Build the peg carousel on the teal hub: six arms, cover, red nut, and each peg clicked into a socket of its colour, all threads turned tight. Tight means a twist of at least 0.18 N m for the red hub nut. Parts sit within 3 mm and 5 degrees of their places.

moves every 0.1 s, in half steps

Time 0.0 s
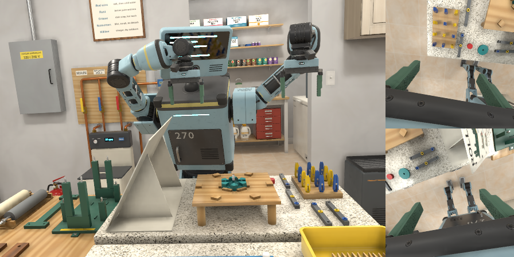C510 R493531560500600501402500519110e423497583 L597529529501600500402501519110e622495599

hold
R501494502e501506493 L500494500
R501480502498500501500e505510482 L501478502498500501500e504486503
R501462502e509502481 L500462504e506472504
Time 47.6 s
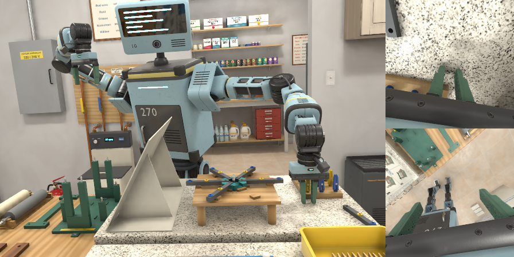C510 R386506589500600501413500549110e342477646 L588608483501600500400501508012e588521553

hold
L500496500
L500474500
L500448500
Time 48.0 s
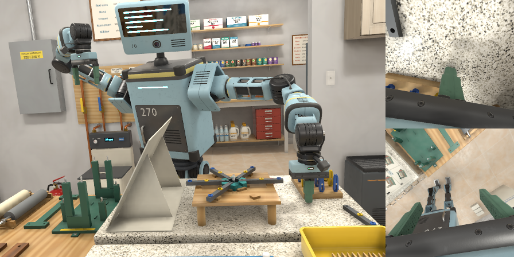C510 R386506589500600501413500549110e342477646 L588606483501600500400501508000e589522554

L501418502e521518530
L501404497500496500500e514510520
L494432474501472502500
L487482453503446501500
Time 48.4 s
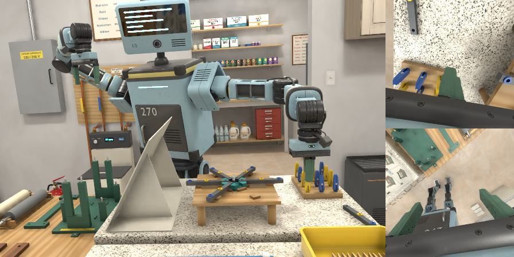C510 R386506589500600501413500549110e342477646 L587589481500600500400500499000e591523557

L485538450502434499500
L488582461500436500500
L495586480500458500500
L499564494
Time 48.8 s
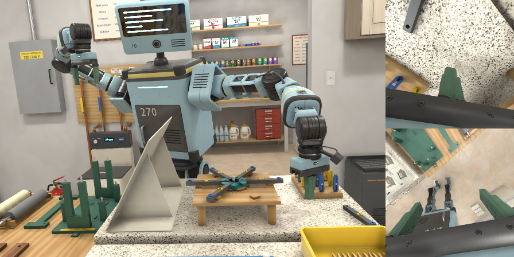C510 R386506589500600501413500549110e342477646 L585602472501600501409501458000e579517543

L502534499
hold
hold
hold
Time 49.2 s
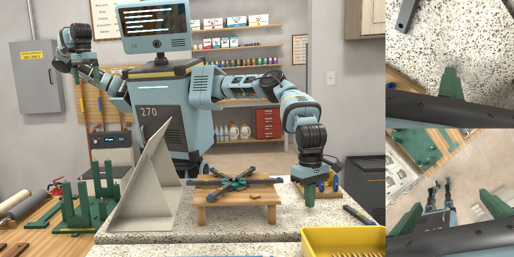C510 R386506589500600501413500549110e342477646 L585606472500600501409501458000e577518541

L500488500e500486504
L500474500e503480505
L497468499e507484510
L499472503e510490511
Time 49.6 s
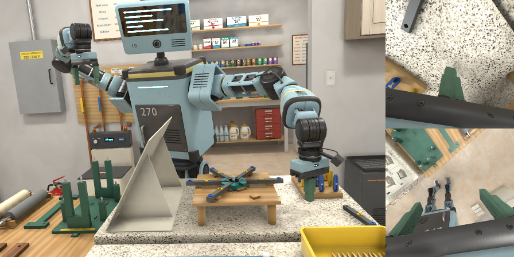C510 R386506589501600501413500549110e342477646 L585601472500600500409500458000e578515542

L501484502e505492506
hold
L500502500500500500500
L499500498
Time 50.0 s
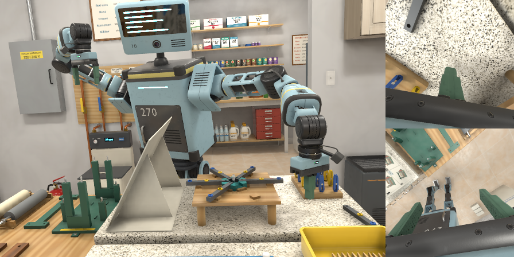C510 R386506589500600501413500549110e342477646 L585600472500600500409500458000e579514543

hold
B499504497
B497510493
B495517488
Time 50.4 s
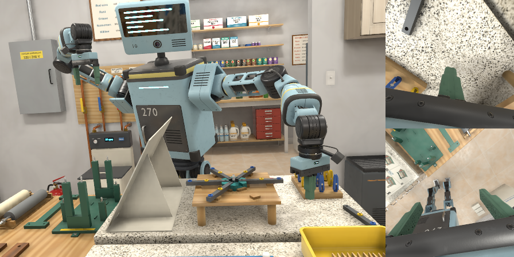C510 R387506590501600501413500550110e344477647 L585600470501600500409501459000e580514541

B493523484
B491529481
B490532478
B490533476
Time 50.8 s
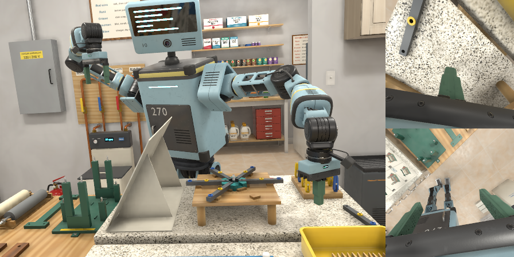C510 R398506592501600500416500555110e357477651 L588600460500600500407500465000e586514532

B490534476
B491532478
B491529480
B492525482
